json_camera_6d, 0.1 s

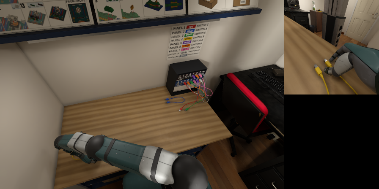R -292 399 869, 41 34 84, 59 61 -53, 15, tips 15 26 124, 15 68 125, 6 43 74. Base. Head -15 49. Camera 1737, 0 -66 -75
{"arm": {"position": [-0.292, 0.399, 0.869], "rotation": [0.696, -0.716, -0.052, 0.587, 0.610, -0.532], "gripper": 0.015, "thumb": [0.015, 0.026, 0.124], "index": [0.015, 0.068, 0.125], "middle": [0.006, 0.043, 0.074]}, "base": [0.000, 0.000, 0.000], "head": [-0.259, 0.850]}

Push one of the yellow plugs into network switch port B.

{"arm": {"position": [-0.293, 0.403, 0.873], "rotation": [0.696, -0.716, -0.053, 0.587, 0.610, -0.532], "gripper": 0.015, "thumb": [0.015, 0.025, 0.124], "index": [0.015, 0.068, 0.125], "middle": [0.006, 0.043, 0.074]}, "base": [0.000, 0.000, 0.000], "head": [-0.258, 0.850]}
